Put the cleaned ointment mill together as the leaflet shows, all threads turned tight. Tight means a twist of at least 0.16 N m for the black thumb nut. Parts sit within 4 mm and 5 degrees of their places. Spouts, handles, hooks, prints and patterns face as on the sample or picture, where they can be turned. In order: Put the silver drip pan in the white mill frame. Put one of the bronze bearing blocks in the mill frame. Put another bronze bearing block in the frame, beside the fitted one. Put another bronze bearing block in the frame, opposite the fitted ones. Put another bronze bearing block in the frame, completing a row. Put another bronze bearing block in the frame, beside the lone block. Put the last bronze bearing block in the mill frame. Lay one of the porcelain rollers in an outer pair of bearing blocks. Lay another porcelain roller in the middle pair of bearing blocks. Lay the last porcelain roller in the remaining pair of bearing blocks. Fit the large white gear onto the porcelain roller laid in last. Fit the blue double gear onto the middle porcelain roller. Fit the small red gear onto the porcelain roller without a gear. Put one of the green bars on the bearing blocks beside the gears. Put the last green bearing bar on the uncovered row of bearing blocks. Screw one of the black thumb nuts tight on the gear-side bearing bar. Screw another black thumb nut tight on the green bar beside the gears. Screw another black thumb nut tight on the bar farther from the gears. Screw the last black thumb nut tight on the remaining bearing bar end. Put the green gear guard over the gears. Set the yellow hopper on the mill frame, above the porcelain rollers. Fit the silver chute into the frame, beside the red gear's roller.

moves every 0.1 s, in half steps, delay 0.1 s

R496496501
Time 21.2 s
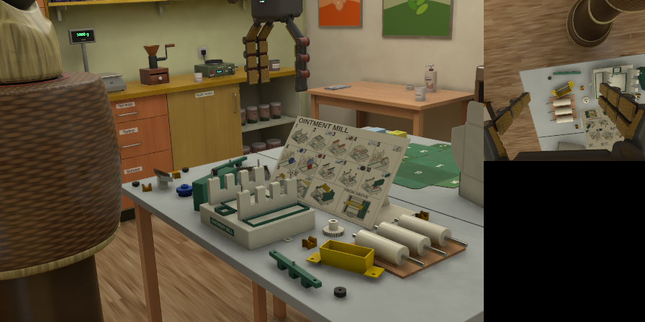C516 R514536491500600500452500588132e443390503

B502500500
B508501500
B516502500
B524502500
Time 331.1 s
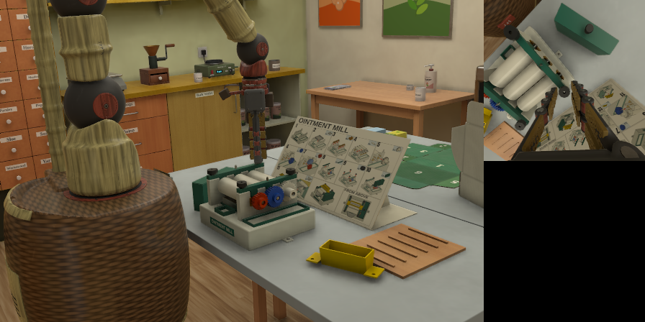C516 R505595596500600499496501600029e449447555

R500496498500390502500
R500498498502390500500
R500498498502390500500
R499496496500390500500
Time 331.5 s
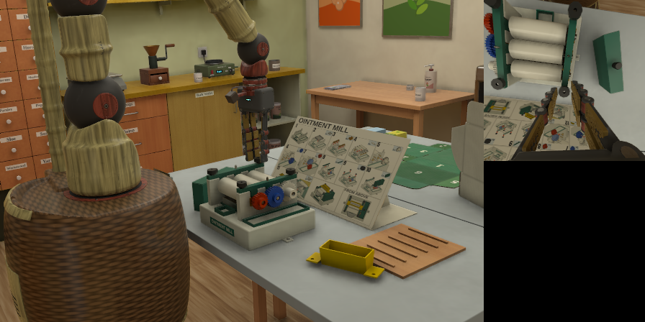C516 R505595596500600500418500557029e449447555

R500496498500392500500
R500498498500392500500
R500498498500390500500
R500498498502390500500
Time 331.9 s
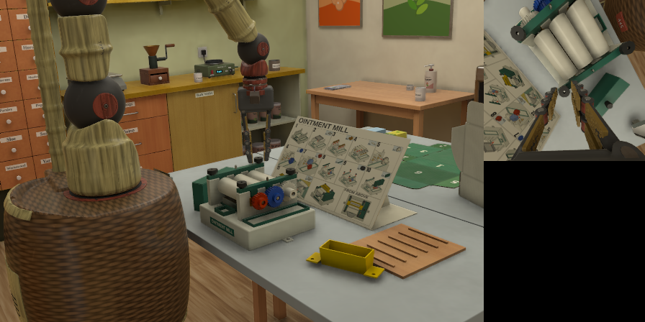C516 R505595596500600499402500480029e449447555

R498496499502390500500
R497496497500390500500
R499496496500390500500
R500498498502390500500
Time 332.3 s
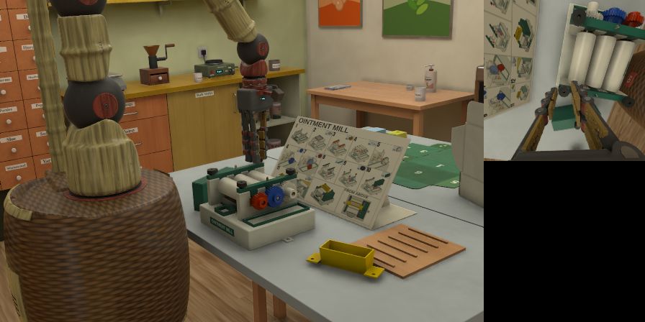C516 R505595596500600499448499415029e449447555

R500498498502390500500
R499496496500390500500
R500496498500398500482
R500498498500436500500
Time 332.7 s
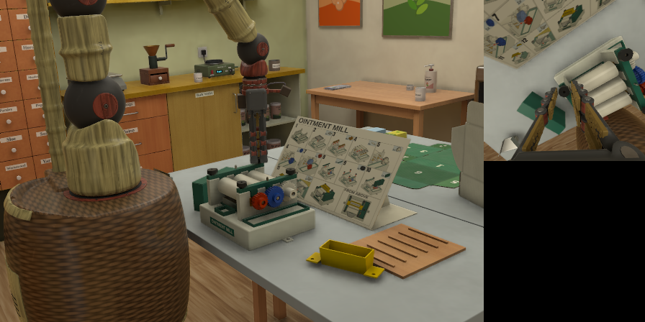C516 R505595596500600499525500403029e449447555

hold
hold
hold
hold
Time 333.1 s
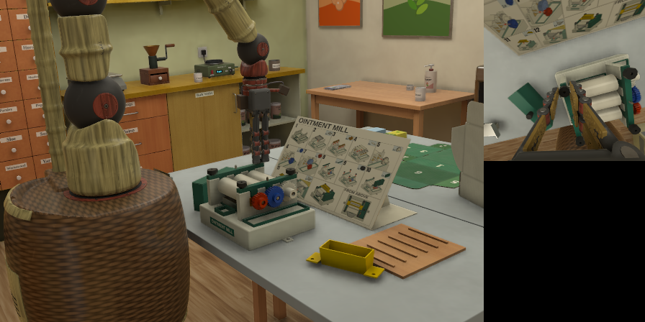C516 R505595596500600499534499406022e449447555

hold
hold
hold
R500496498500544500500
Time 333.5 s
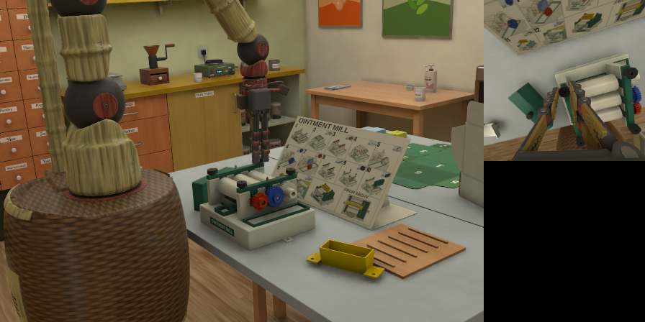C516 R505595596500600499534499406022e449447555

R500496498500590500500
R500496498500608500500
R499496496500610500500
R499496496500610500500
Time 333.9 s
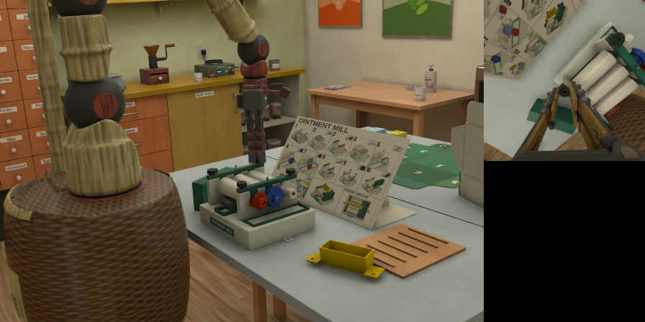C516 R505595596500600500463500407021e449447555

R499496496500604500500
R499496496500580500500
R499496496500552500500
R499496496500538500500
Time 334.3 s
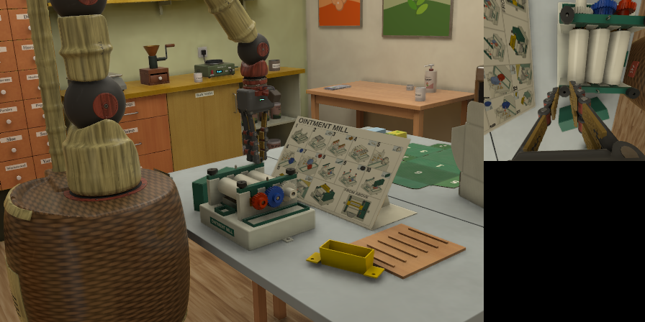C516 R505595596500600500417500445021e449447555

R499496496500536500500
R497496497500536500500
R497496497500542500500
R497496497500566500500
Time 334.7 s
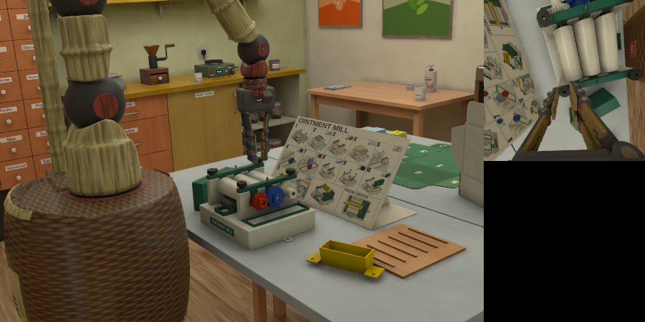C516 R505595596500600500404500471021e449447555

R497496497500588500500
R497496497498576500500
R497496497498552500500
R497496497500538500500
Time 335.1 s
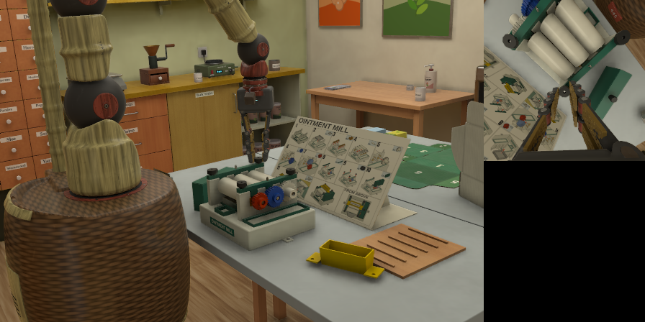C516 R505595596500600500402500519021e449447555

R497496497500536500500
R497494497500536500500
R497494497500542500500
R497494497500566500500
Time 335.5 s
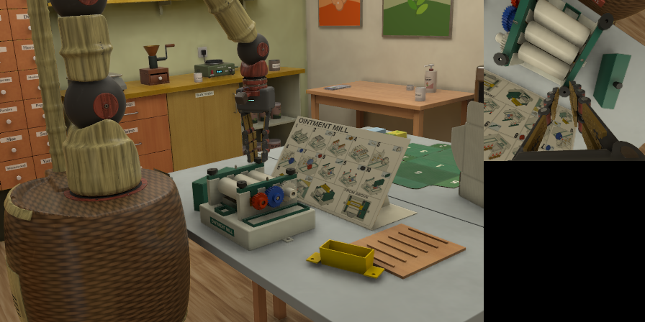C516 R505595596500600500411500546021e449447555

R497494497500592500500
R497494497500606500500
R498494499500610500500
R498494499500610500500
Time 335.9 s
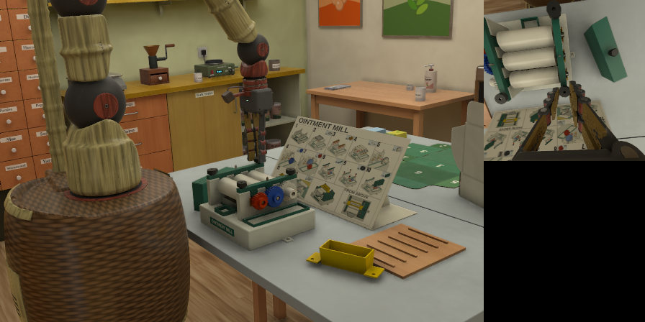C516 R505595596500600500460500592021e449447555

R498494499500604500500
R498494499500580500500
R498494499500554500500
R498494499499540502500
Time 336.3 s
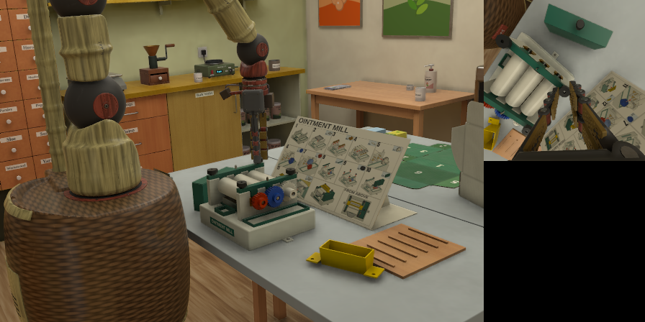C516 R505595596501600500526500597021e449447555

R498494499499536502500
R498494499500536500500
R498494499500540500500
R498494499500566500500
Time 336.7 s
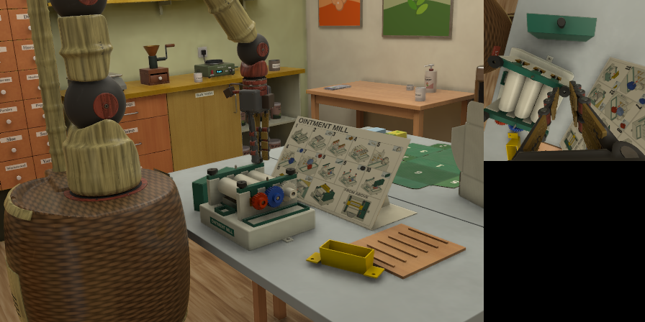C516 R505595596500600500555500583021e449447555

R498494499500592500500
R498494499500606500500
R498494499500610500500
R498494499500610500500
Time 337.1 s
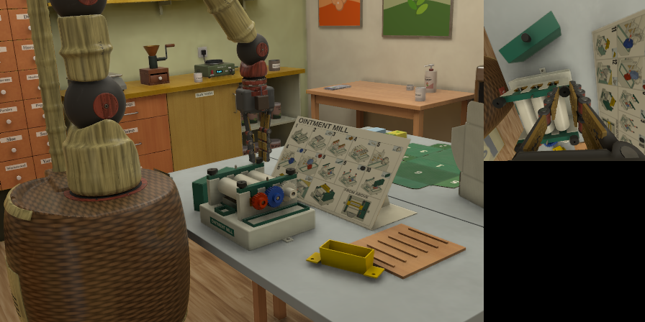C516 R505595596500600500597500524021e449447555

R500494498500610502500
R500494498500610502500
R500494498500602500510
R500494498500564500508
